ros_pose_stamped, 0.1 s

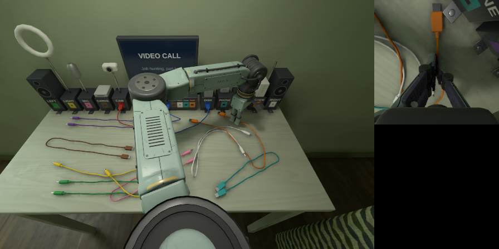R 725 -222 30, 0 0 -100, 71 -71 0, 2. Base. Head 0 50. Camera 233 0 572, 65 0 -76, 0 -100 0
pose: {position: {x: 0.7247, y: -0.2221, z: 0.0298}, orientation: {x: -0.924, y: -0.382, z: -0.001, w: 0.002}}
gripper: {position: 0.0017}
base: {forward: 0.0000, left: 0.0000, turn_left: 0.000}
head: {pan: 0.002, tilt: 0.868}

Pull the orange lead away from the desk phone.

pose: {position: {x: 0.7137, y: -0.2621, z: 0.0338}, orientation: {x: -0.924, y: -0.382, z: 0.000, w: 0.002}}
gripper: {position: 0.0000}
base: {forward: -0.0001, left: 0.0000, turn_left: 0.000}
